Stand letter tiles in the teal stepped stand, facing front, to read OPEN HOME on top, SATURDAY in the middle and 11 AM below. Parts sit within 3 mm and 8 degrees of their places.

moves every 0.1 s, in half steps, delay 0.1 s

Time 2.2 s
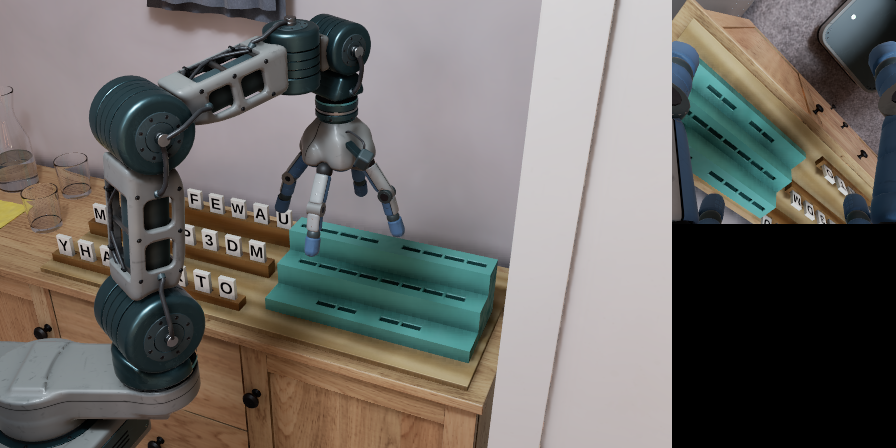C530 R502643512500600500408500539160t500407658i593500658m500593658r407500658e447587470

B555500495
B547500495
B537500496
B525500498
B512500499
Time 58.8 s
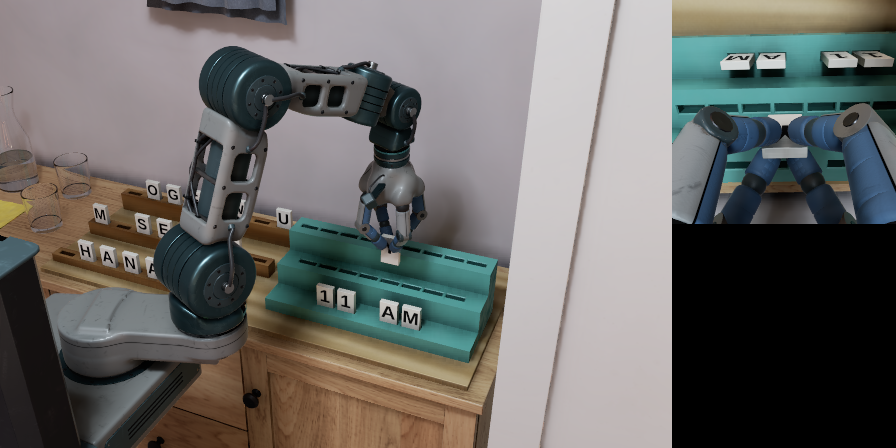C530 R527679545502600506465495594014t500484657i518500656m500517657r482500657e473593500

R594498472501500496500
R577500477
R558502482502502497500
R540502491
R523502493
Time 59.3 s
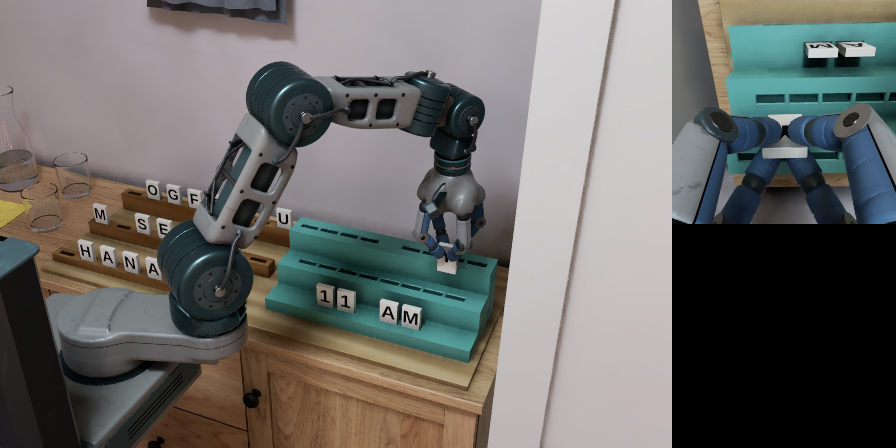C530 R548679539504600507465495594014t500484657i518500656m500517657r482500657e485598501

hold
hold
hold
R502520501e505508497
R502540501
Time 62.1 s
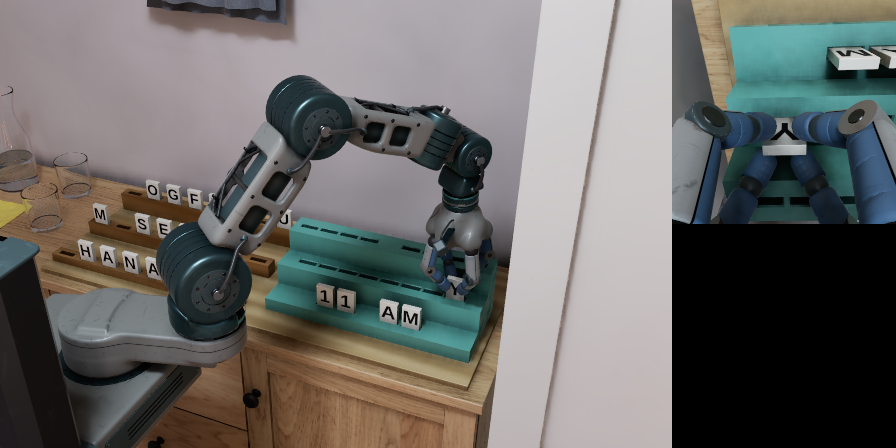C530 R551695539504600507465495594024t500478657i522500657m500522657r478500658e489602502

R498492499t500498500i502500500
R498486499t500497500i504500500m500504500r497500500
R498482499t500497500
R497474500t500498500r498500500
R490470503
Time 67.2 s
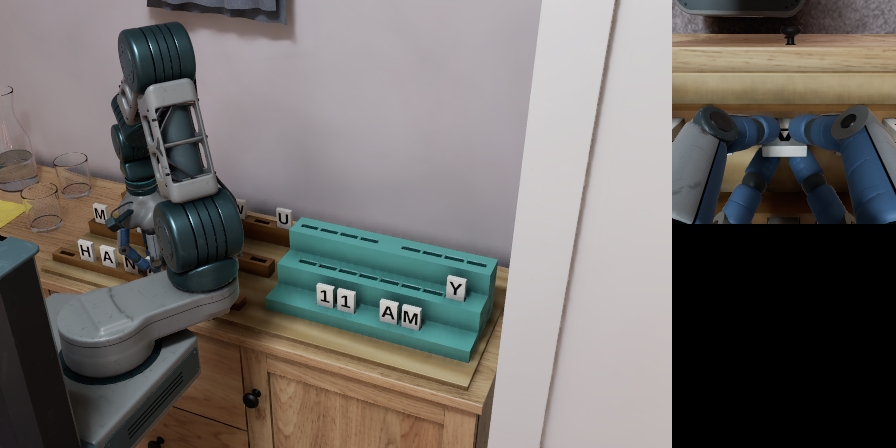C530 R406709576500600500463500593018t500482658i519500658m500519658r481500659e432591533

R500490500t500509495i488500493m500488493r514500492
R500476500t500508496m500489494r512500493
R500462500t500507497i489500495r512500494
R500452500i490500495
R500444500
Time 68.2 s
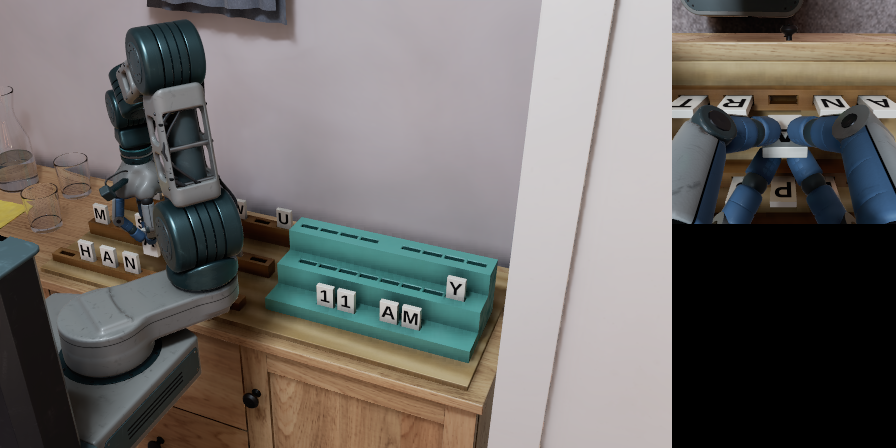C530 R406692576500600501463499593015t500483657i517500657m500517657r483500657e438588523

hold
R515498497
R535496492
R557494486
R572492483
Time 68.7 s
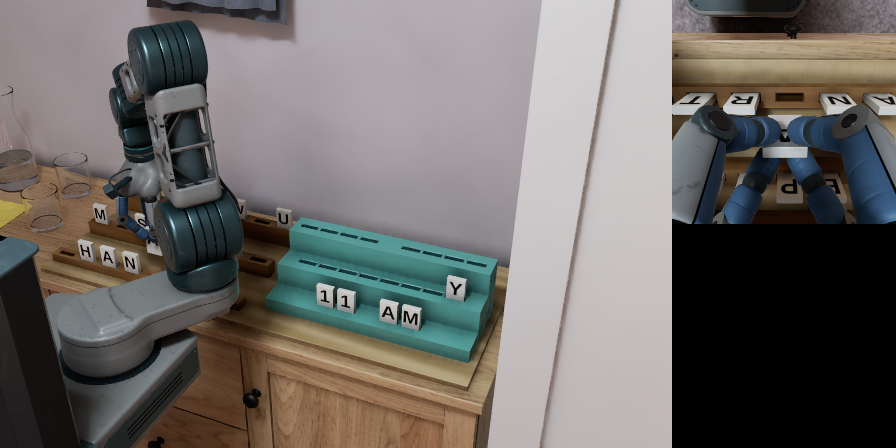C530 R411691575500600500463500593015t500483657i517500657m500517657r483500657e441587519

R587488477501500498500
R600486474
R606486472
R608488473501502498500
R605488474
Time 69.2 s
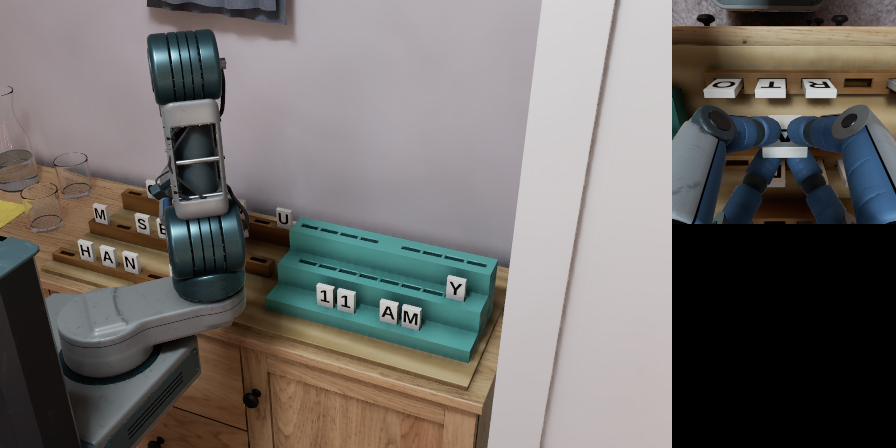C530 R436688568500600501463499593015t500483657i517500657m500517657r483500657e449587505

R605488474501500498500
R607488475
R607488475
R605488474
R605488474501500498500
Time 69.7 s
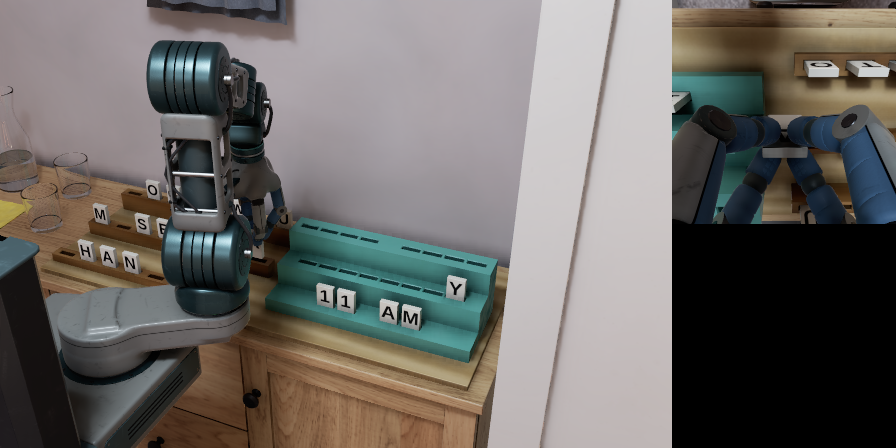C530 R464685561500600502463498593015t500483657i517500657m500517657r483500657e452587497

R606488472
R606488472
R605490474501500496500
R606490477
R605490474
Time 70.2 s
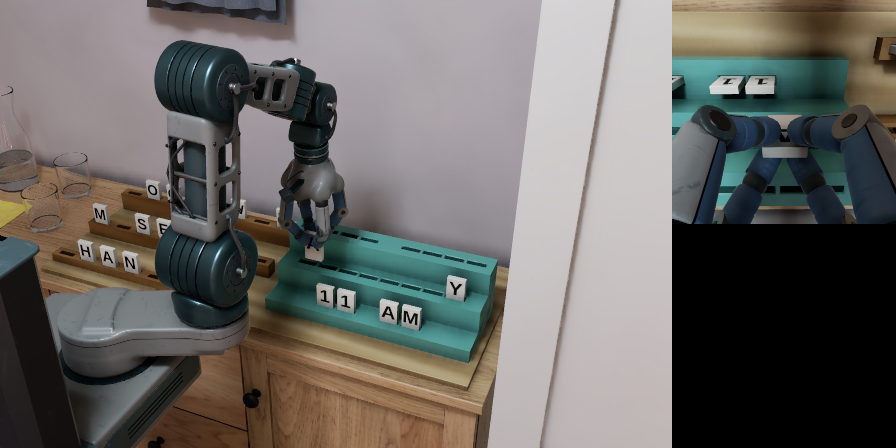C530 R493682554501600503463497593015t500483657i517500657m500517657r483500657e457587497

R605490474501502498500e545512505
R605490474e547516505
R606492472501500498500
R606494477
R600496477502500497500
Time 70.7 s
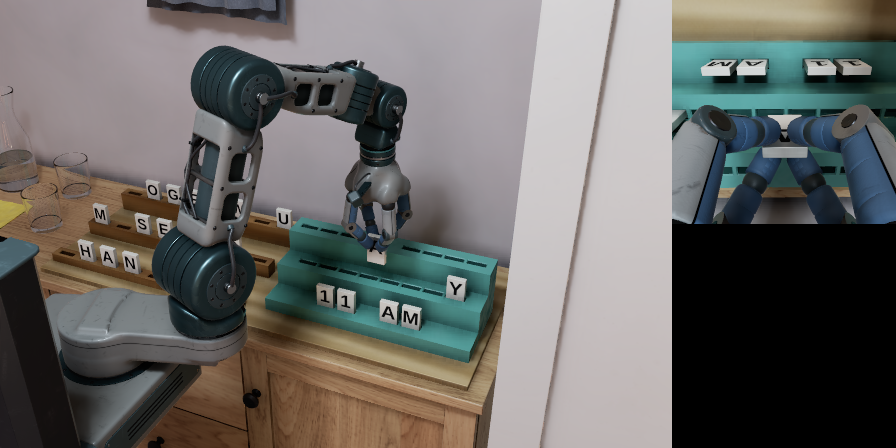C530 R521679547501600504463497593015t500483657i517500657m500517656r483500657e471592500

R583496479
R568498482
R547502489
R531504494
R515502497501500498500
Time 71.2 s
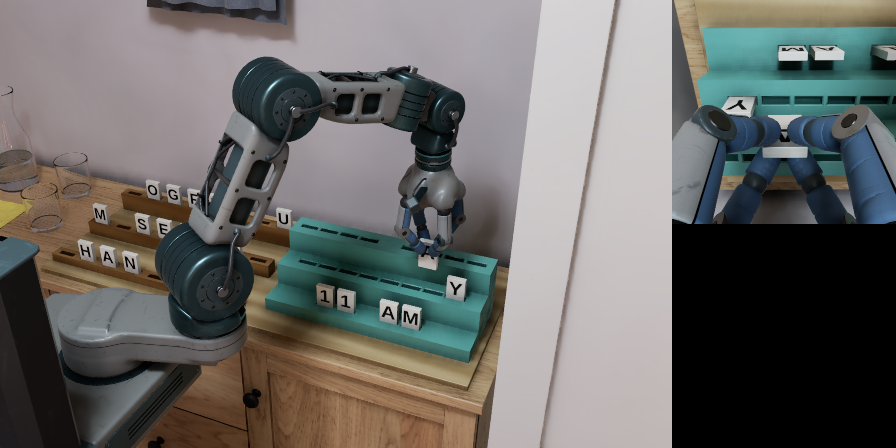C530 R540679543502600505463496593015t500483657i517500657m500517657r483500657e480596502

hold
Ri490499495r512499494
Ri490499495r512499494
R499504502i490499495r512499494
R499520502i490499495r512499494
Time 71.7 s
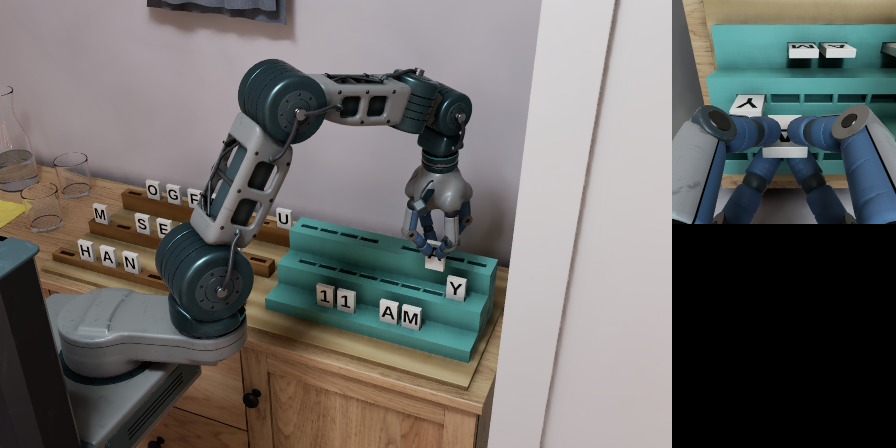C530 R541679542503600506463496593015t500483657i517500657m500517656r483500657e480596501

R497538500i490499495r512499494
R497548500i490499495r512499494
R500546500i490499495r512499494
R500536500i490499495r512499494
R498526499i490498495r512498494
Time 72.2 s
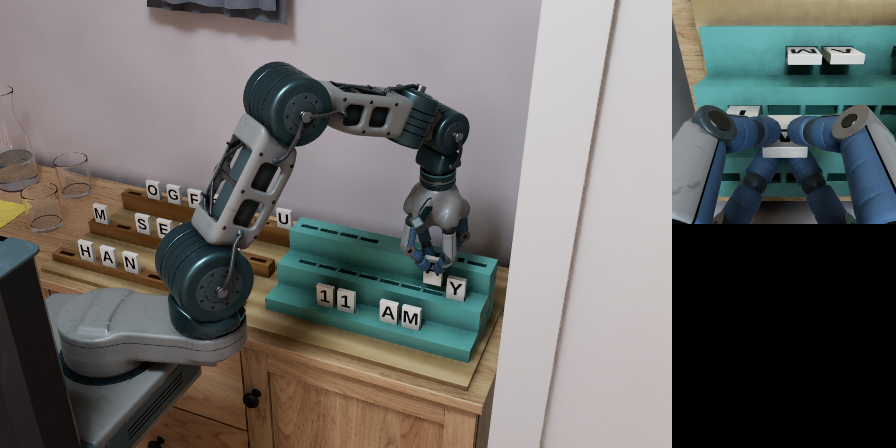C530 R541690543502600506463496593015t500483657i517500657m500517656r483500657e483598503

R500518500i490498495r512498494
R500516500i490498495r512498494
R500514500i490498495r512498494
R500512500i490498495r512498494
Ri490498495m499491496r512498494
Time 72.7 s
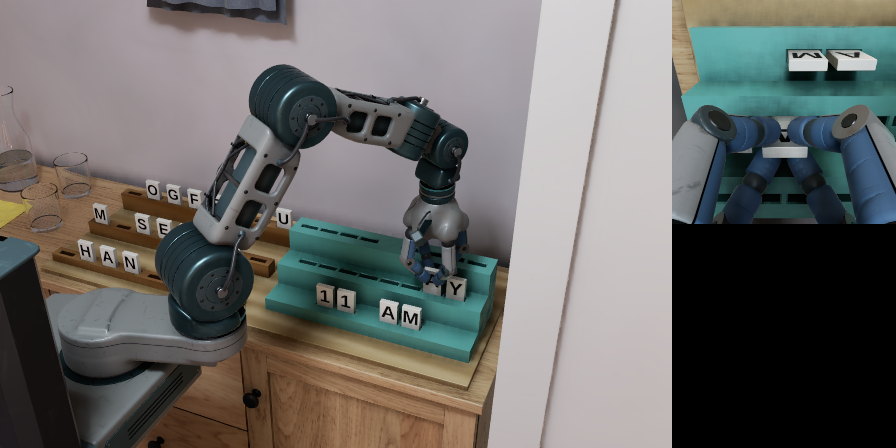C530 R541694543503600506463496593015t500483657i517500657m500517656r483500657e484599504

Ri490498495m499491496r512498494
Ri490498495m499491496r512498494
Ri490498495m499490495r512498494
Rt500505498i492499497m499493497r509499496
Rt500502499i497500499m500498499r503500499
Rt500499500i501500500m500501500r499500500
Rt500497500i503500500m500503500r497500500
Rt500497500m500503500r497500500
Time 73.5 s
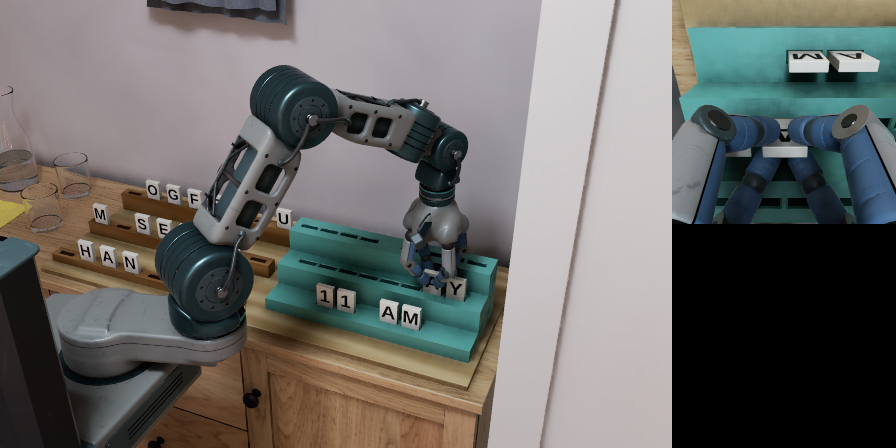C530 R541695543503600506463496593020t500481657i519500657m500520657r481500658e484599504

Ri502500500
hold
Rt500499500r499500500
Rt500499500i501500500r499500500
Rt500499500m500501500r499500500
R498498499t500497500i503500500m500503500r497500500
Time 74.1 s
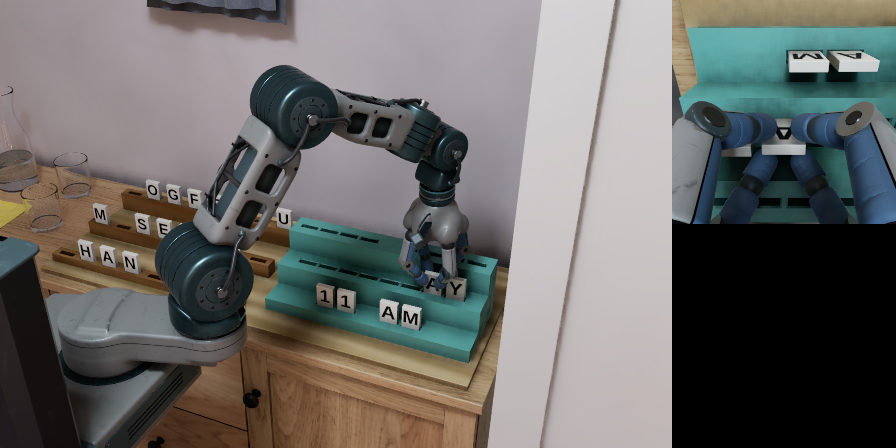C530 R541695543503600506463496593024t500479657i521500657m500521657r478500658e484599504

R498496499
R498490499t500496500i504500500m500504500r496500499
R500484500r497500499
R500478500r498500500
R495472503
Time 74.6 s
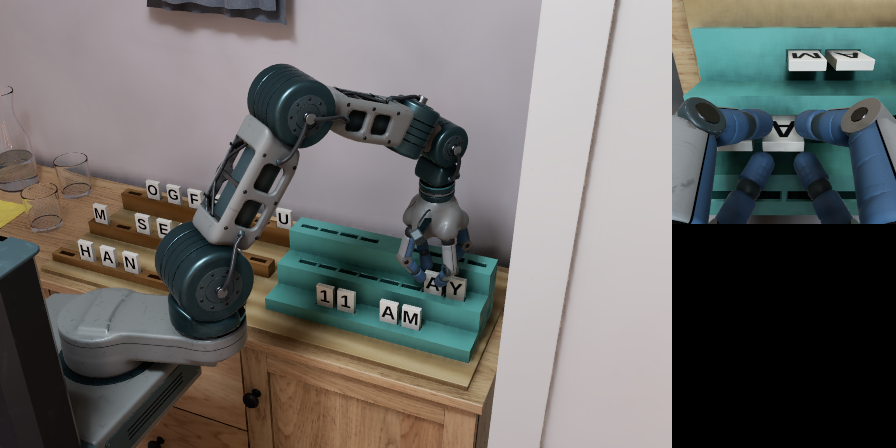C530 R541692542503600506463496593032t500474657i525500657m500526657r474500657e483598503

R487468507
R461476520
R435488533499500502500
R417494544497500500500
R409494547
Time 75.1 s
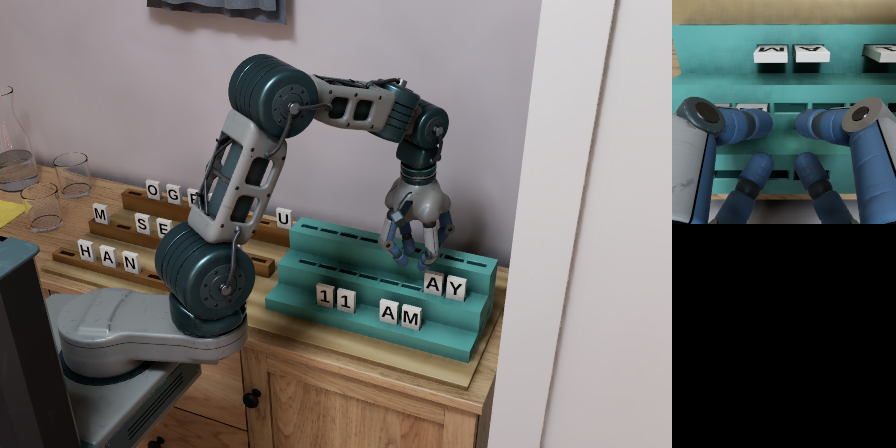C530 R528687549503600505463496593033t500474657i525500657m500526657r474500657e475594504

R406494548499500502500e458486505
R407496549e465490505
R407498549498500503500
R405500549
R403502551
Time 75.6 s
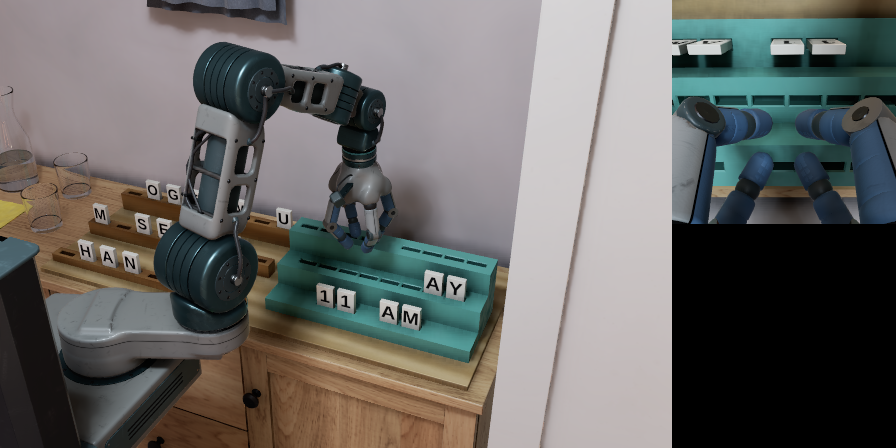C530 R503686562502600503463498593033t500474657i525500657m500526657r474500657e464590506

R406502548
R406502548499500502500
R406502551
R406504551499500502500
R406506548
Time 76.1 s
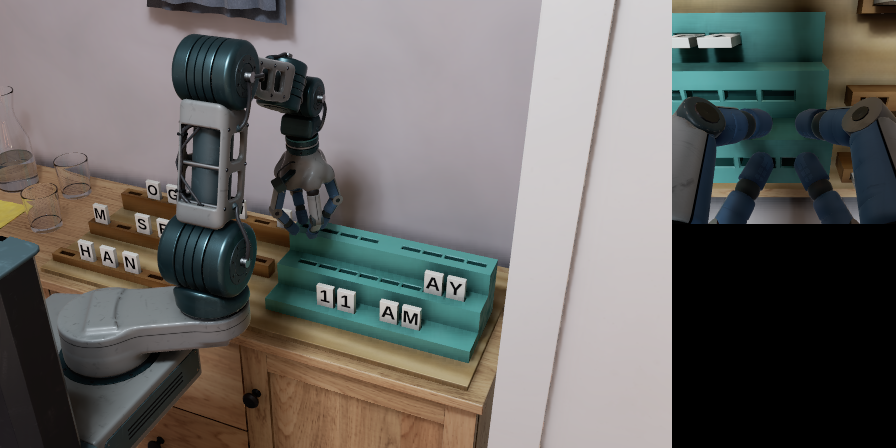C530 R478687575502600502464498593033t500474657i525500657m500526657r474500657e456589512

R407508549499498502500
R407510549
R409512547499500502500
R414514544
R426516538499500502500
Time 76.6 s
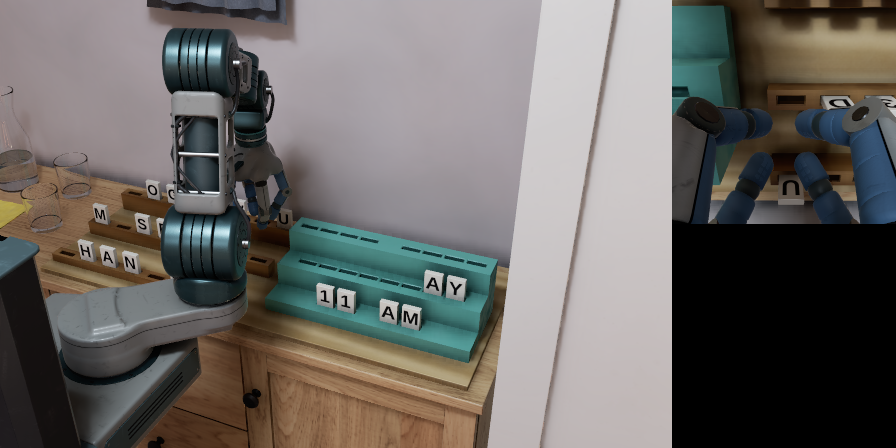C530 R454689587501600501464499593033t500474657i525500657m500526657r474500657e449590523

R442516531
R460512522499500502500
R474508513
R488506506
hold
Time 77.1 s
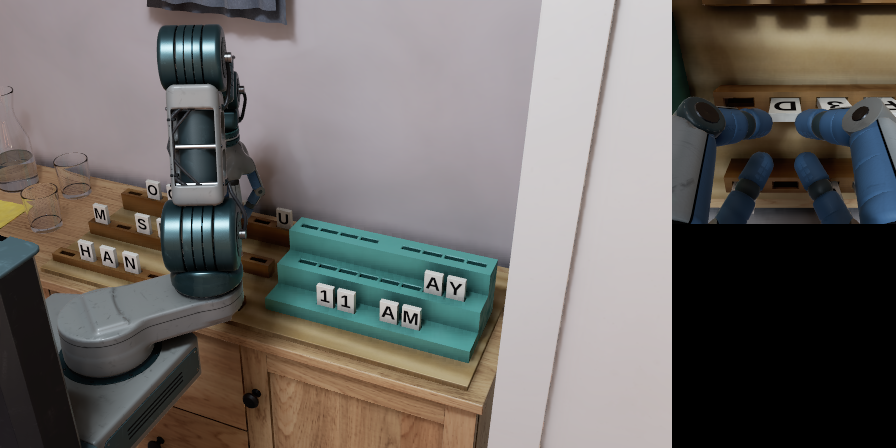C530 R444692593501600500464500593033t500474657i525500657m500526657r474500657e446591530

hold
hold
hold
R501522498e506510505
R501544498499498502500
R501554498
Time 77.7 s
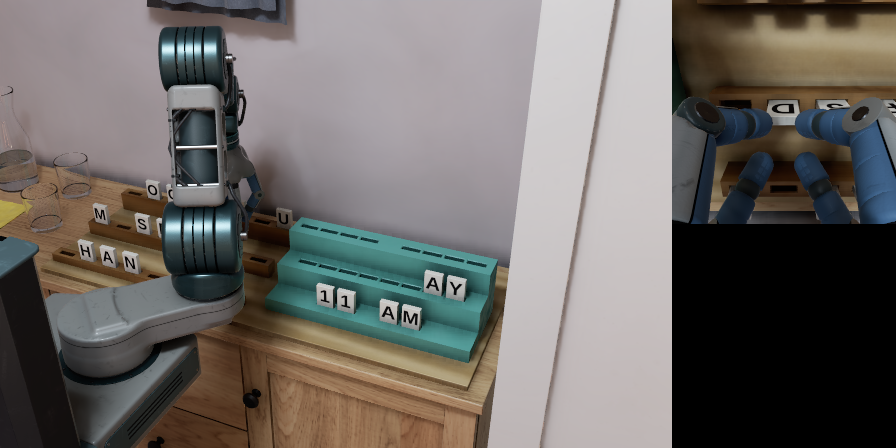C530 R444697592500600500463500593033t500474657i525500657m500526657r474500657e447593532

R500550500t500504500i496500500m500496500r505500500
R500538500
R501524498t500504500i496500500r505500500
R501512498t500504500i496500500m500496500r505500500
Rt500504500i496500500m500496500r505500500
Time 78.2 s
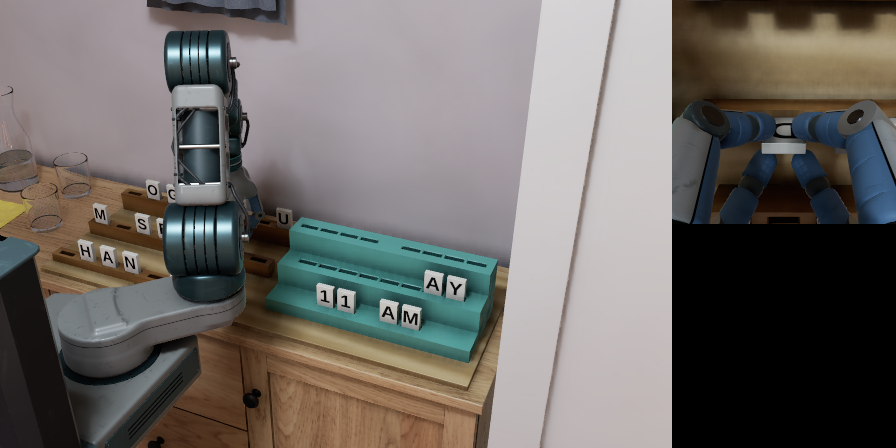C530 R444706592500600499463500593024t500479657i521500657m500522657r479500658e447595537

Rt500504500i496500500m500496500r505500500
Rt500502500i495500500m500496500r503500500
Ri499500500m500499500r502500499
Rt500503498i495500497m500495497r506500496
R500494500t500506497i491500495m500491495r511500494
R500484500t500508496i488500494m500488494r513500494
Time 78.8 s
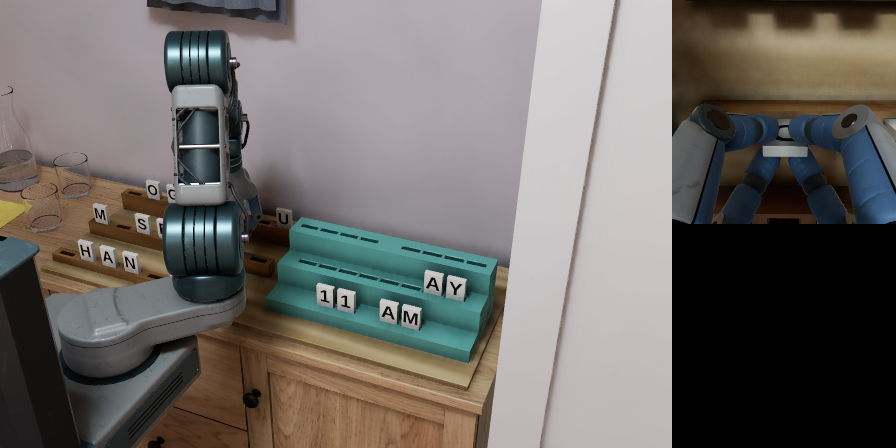C530 R444705592500600500463500593017t500482657i518500657m500518657r483500657e447595536

R499470502m500490495
R500456500
R500446500
R500442500
R500452500
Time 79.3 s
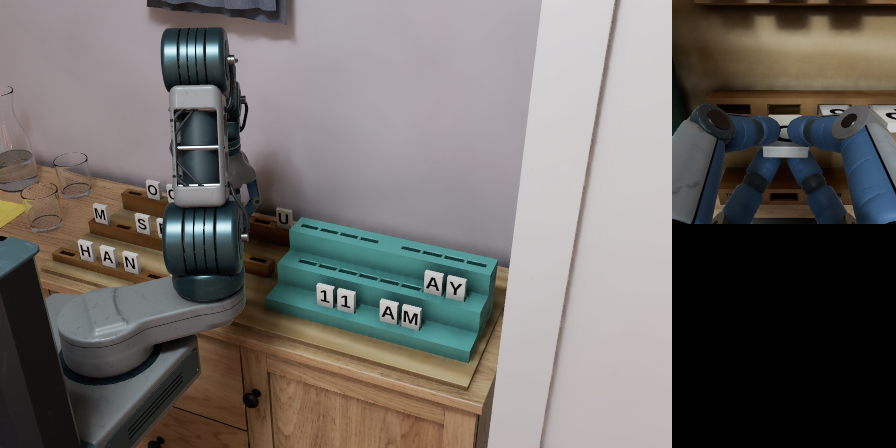C530 R444694592500600500463500593016t500482657i517500657m500517656r483500657e447592530

R500464500500500500500
R500480500
hold
hold
hold
R512490494
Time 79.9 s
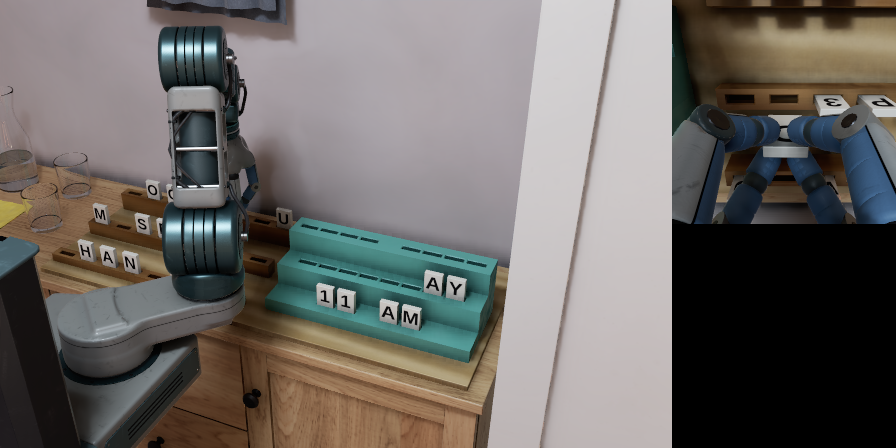C530 R444689592500600500463500593016t500482657i517500657m500517656r483500657e447591528

R524480489
R542470480
R556468471501500498500
R572468460
R586470453501500498500
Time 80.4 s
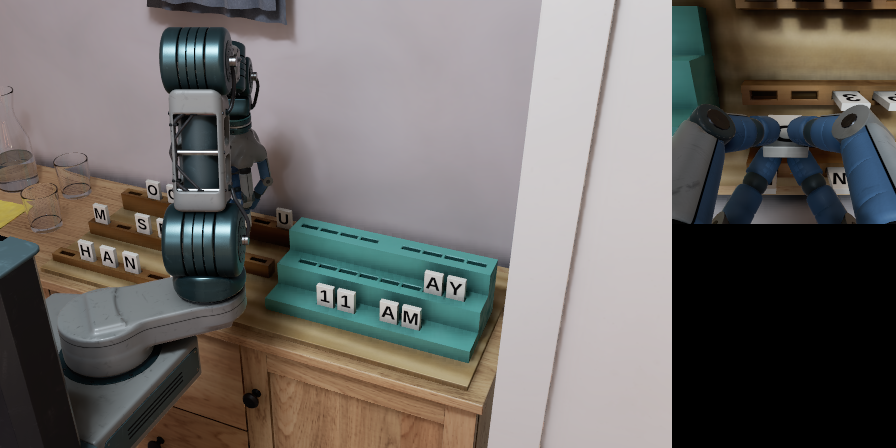C530 R454682587500600501463499593016t500482657i517500657m500517656r483500657e450589519

R593476451
R594482452
R594486452501500498500
R594488452
R594492449
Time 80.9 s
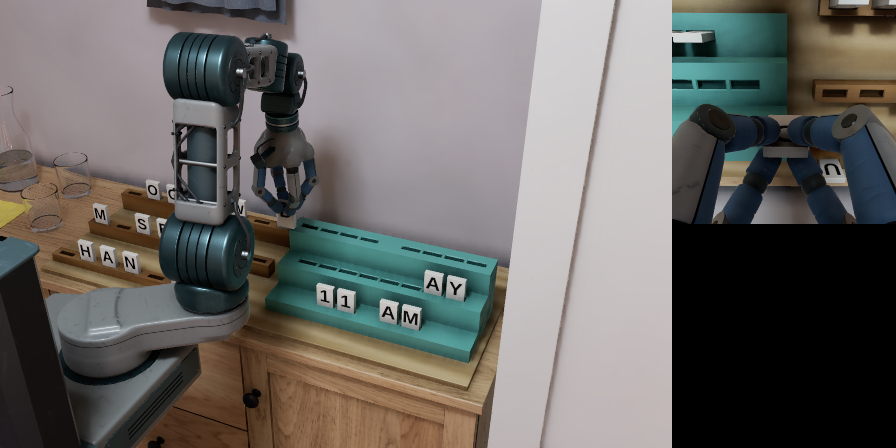C530 R479677574501600502462498593016t500482657i517500657m500517656r483500657e456588508

R595496451501500498500
R595498451
R595500451
R593502451501500498500e535510485
R593504451
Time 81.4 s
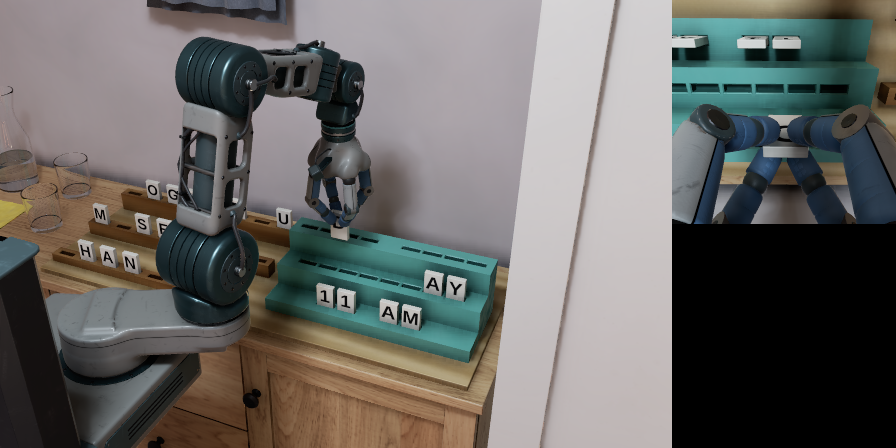C530 R504676561501600503462498593016t500482657i517500657m500517656r483500657e463589504

R593506451
R589508456501500498500
R575510463
R559510468502500497500
R540508478i489499494m500491496r511499494
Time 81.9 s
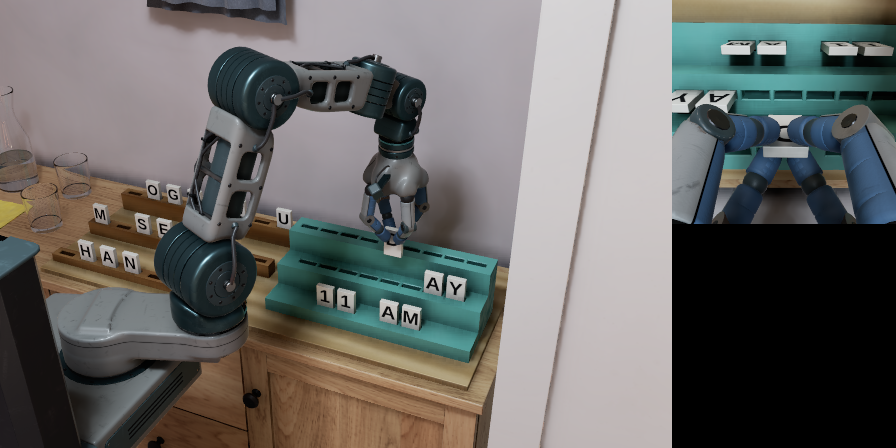C530 R526678549501600504462497592016t500482657i517500657m500517656r483500657e473593502

R527506486i489499494r511499494
R513504493i489499494r511499494
R504502498i490499495r511499495
Ri490499495r511499495
Ri490499495r511499495
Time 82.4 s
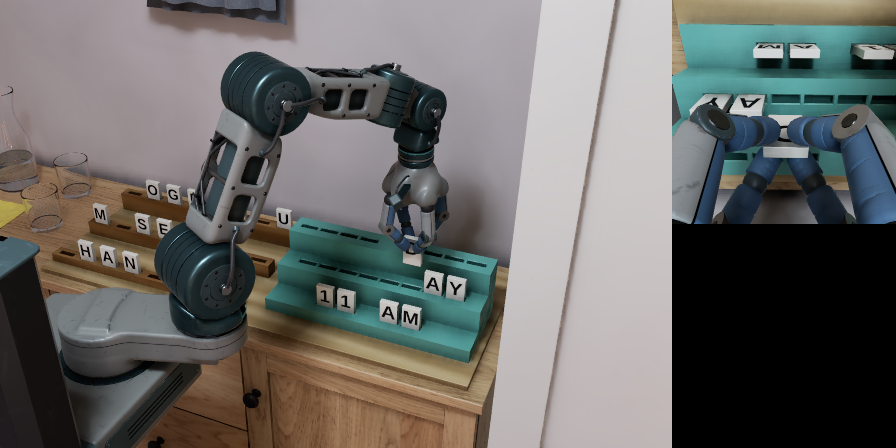C530 R531680547502600505462496592016t500482657i517500656m500517656r483500657e475594502

Ri490499495r511499494
Ri490499495r511499494
R498510499i490499495r511499494
R498530499501500498500i490499495r511499495
R498544499i490498495r511498495
R500548500i490498495r511498495
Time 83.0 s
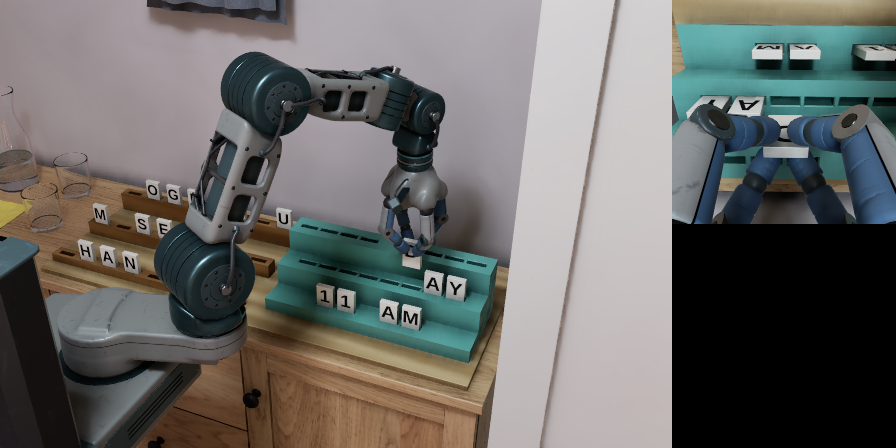C530 R531684547503600505462496592016t500483656i517500656m500517656r483500657e476594502

R499540502i490498495r511498495
R499530502i490498495r511498495
R500522500i490498495r511498495
R500518500i490498495r511498494
R498516499i490498495r511498494
